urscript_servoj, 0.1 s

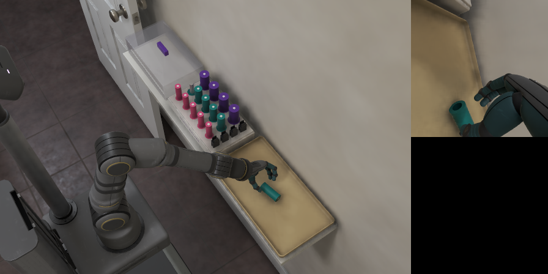R joints 16 8 -2 124 43 0 -81, 497 -151 46, 15 -44 -88, 98 20 6, 42, tips 12 12 104, 18 66 106, 3 67 105. Torso joints 478. Base. Camera 12 -651 1347, 28 48 -83, 83 -56 -4
servoj([0.2823, 0.1377, -0.0357, 2.1632, 0.7504, 0.0026, -1.4184])
rq_move(123)
set_thumb([0.012, 0.012, 0.104])
set_index([0.018, 0.066, 0.106])
set_middle([0.003, 0.067, 0.105])
set_torso([0.478])
set_base([0.000, 0.000, 0.0000])

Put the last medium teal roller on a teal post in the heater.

servoj([0.3888, 0.1654, -0.0439, 2.0533, 0.8996, 0.2844, -1.5132])
set_base([0.000, 0.000, 0.0001])
